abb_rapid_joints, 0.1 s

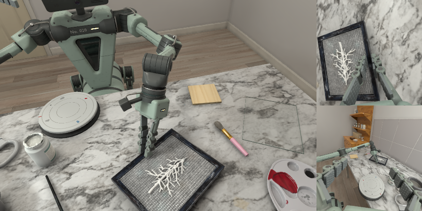R joints 60 57 12 126 -70 82 19, 398 -192 335, 56 81 -19, 81 -58 -10, 116. L joints 87 22 -57 52 -107 89 -35, 785 148 41, 33 -26 -91, -85 -51 -16, 14. Torso joints 143. Camera 1149 115 549, -71 15 -68, 25 97 -4
T_ROB_R: MoveAbsJ [59.6,56.7,12.5,126.0,-70.0,81.7,18.9], vmax, fine, tool0;
T_ROB_R: g_MoveTo 116.0;
T_ROB_L: MoveAbsJ [87.4,21.6,-57.0,51.9,-107.2,88.8,-34.9], vmax, fine, tool0;
T_ROB_L: g_MoveTo 14.1;
Set_torso [143.1];

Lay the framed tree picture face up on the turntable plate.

T_ROB_L: MoveAbsJ [89.5,21.0,-56.9,50.7,-106.9,90.1,-35.2], vmax, fine, tool0;
T_ROB_L: g_MoveTo 0.0;
